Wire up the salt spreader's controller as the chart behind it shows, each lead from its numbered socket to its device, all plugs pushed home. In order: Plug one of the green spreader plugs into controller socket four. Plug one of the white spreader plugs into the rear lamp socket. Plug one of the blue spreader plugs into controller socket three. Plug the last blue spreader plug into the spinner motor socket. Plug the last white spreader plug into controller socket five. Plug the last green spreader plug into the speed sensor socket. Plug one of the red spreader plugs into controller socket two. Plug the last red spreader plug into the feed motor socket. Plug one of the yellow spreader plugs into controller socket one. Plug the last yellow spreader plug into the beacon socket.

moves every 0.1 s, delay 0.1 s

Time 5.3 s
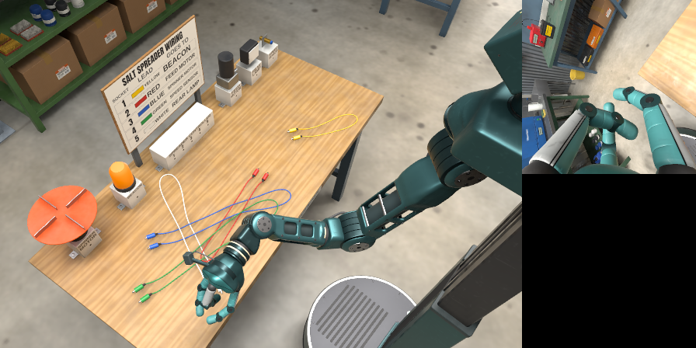C556 R467754325457565438537576554025t500529606i514508652m486508652e561751375

B521499452
B524499447
R500500501 B526499441
B528498436
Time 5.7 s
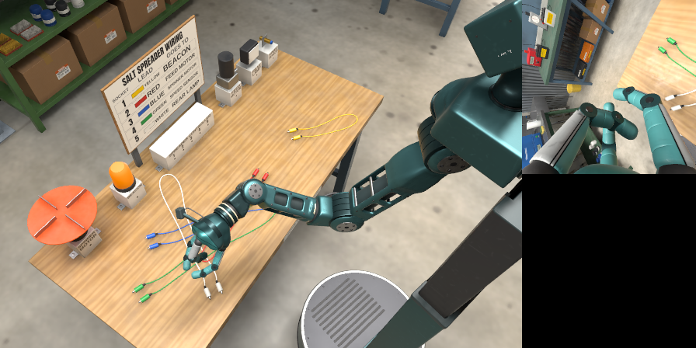C556 R456754355448565445545576548025t500529606i514508652m486508652e557751390

R500500502 B530498431
B532498428
B533498425
B534497421
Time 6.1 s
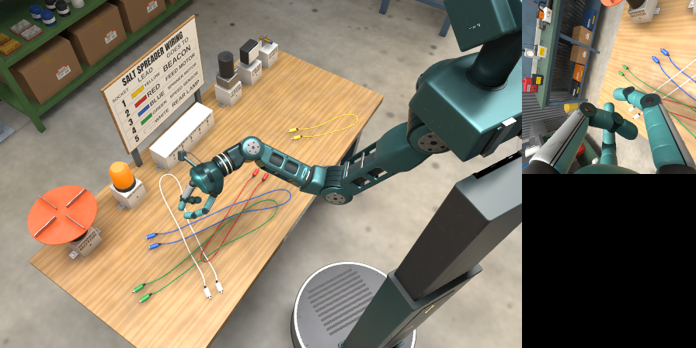C556 R448755399438565457554576537025t500529606i514508652m486508652e554751411

B535497418
B536497418
B537497417
B537497416
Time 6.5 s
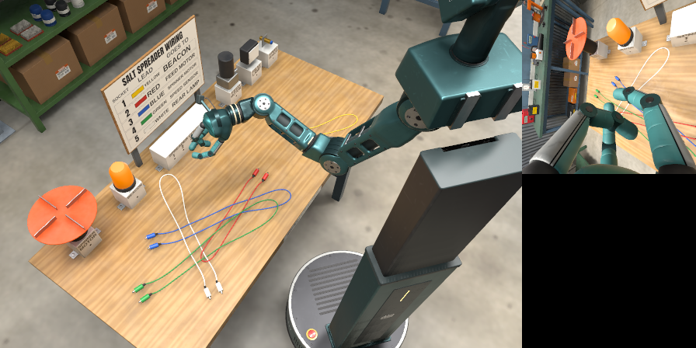C556 R452755457428565476562576521025t500529606i514508652m486508652e558751442

B537497416
B537497416
R501499500 B536497418
B535497420
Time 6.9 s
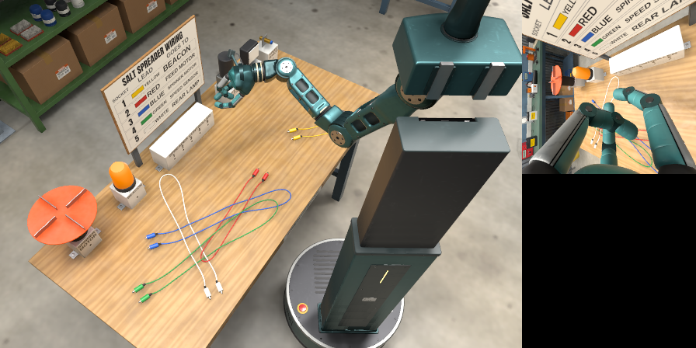C556 R467755502425565492565576506025t500529606i514508652m486508652e566751461

B534497422
B533497426
B532497430
B529497435
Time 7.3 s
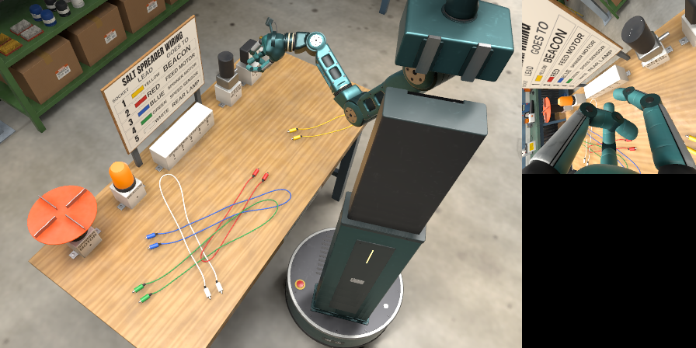C556 R493755544425565510565576491025t500529606i514508652m486508652e580751482

B527498440
B525498444
B523498449
B520498454
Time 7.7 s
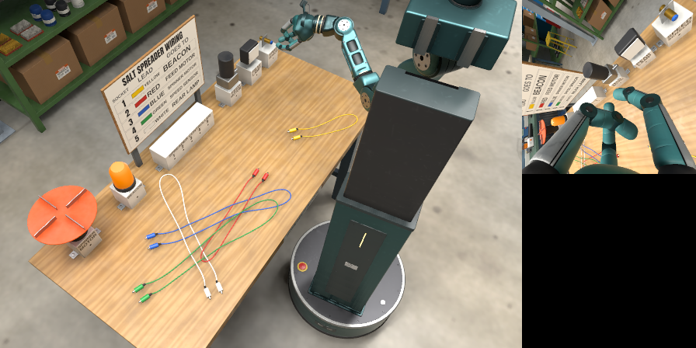C556 R520755572428565524562576479025t500529606i514508652m486508652e594751495

R499500499 B517498461
B514499468
B511499474
B508499480
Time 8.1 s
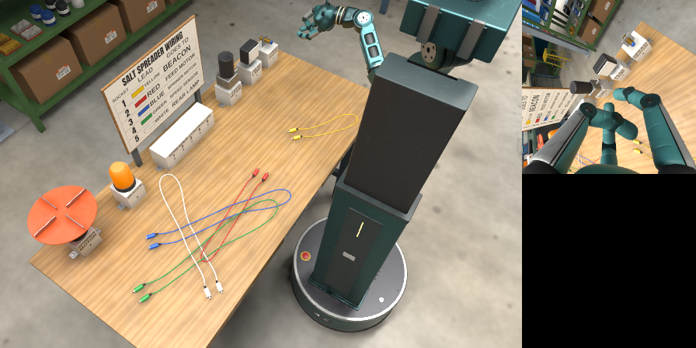C556 R538755587431565531559576473025t500529606i514508652m486508652e604751503

B505499486
R498500498
B496499497
R499499499 B487499498
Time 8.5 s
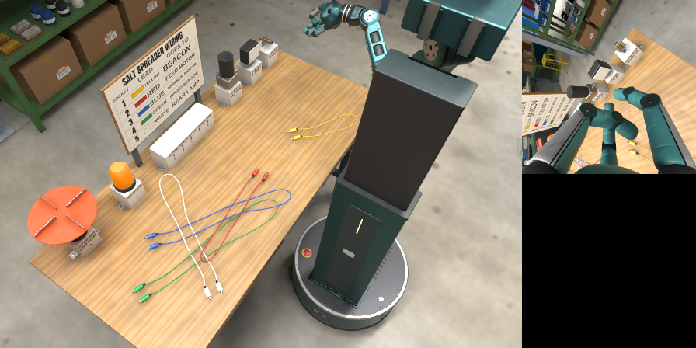C556 R543755590432565533559576471025t500529606i514508652m486508652e608751505

B477499496
B468499493
B459500491
B451500491
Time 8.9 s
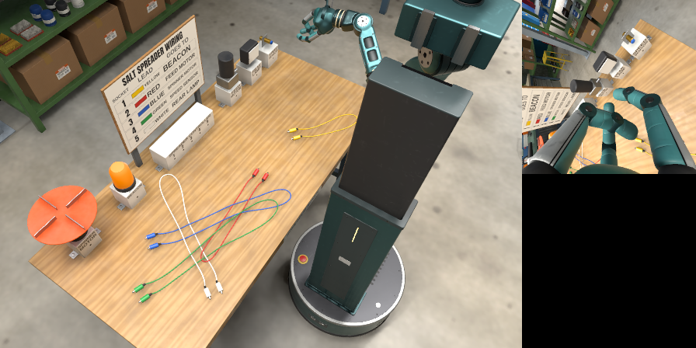C556 R535755580432565533559576472025t500529606i514508652m486508652e602751497

B445500493
B440501494
B435501493
B432501495
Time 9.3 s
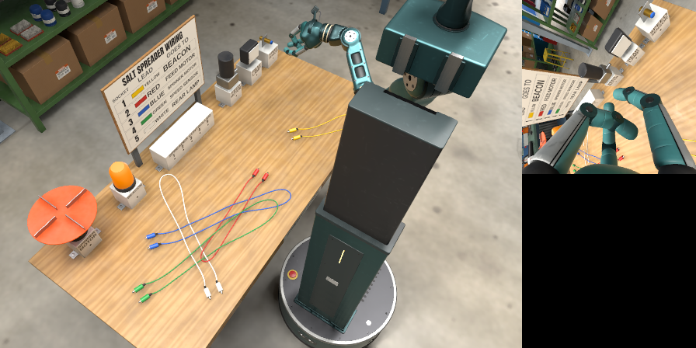C556 R520755557432565533559576471025t500529606i514508652m486508652e586751472

B430501497
B431501497
B432502498
B436502498
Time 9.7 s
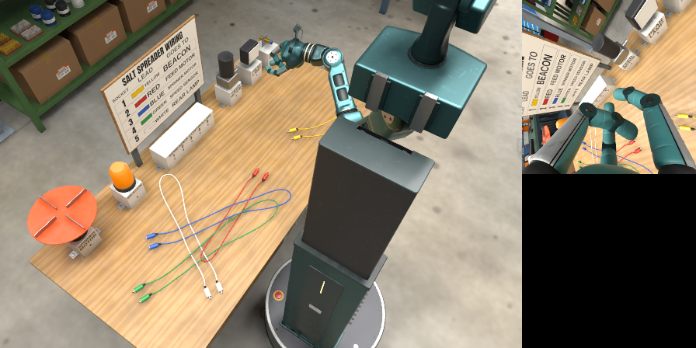C556 R506754535432565533559576471025t500529606i514508652m486508652e573751453

B440501500
B446501502
B453501502
B461501502
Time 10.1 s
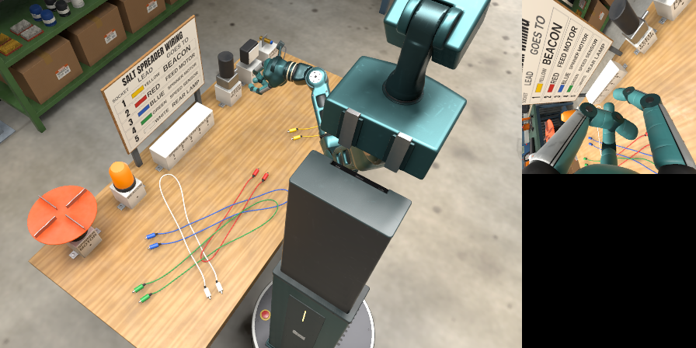C556 R491754512432565534559576471025t500529606i514508652m486508652e556751428

B469501502
B479501502
B489501502
hold
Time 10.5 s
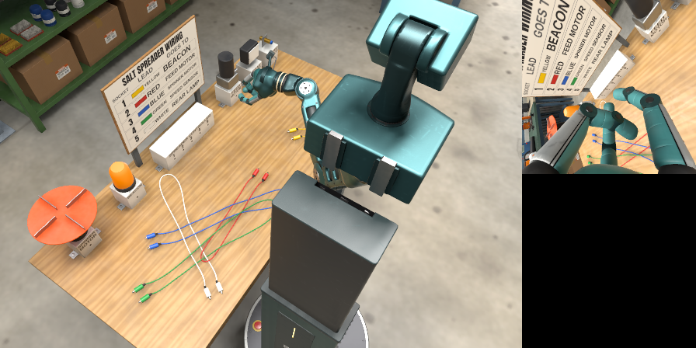C556 R485754504432565534559576471025t500529606i514508652m486508652e551751420

hold
hold
hold
hold
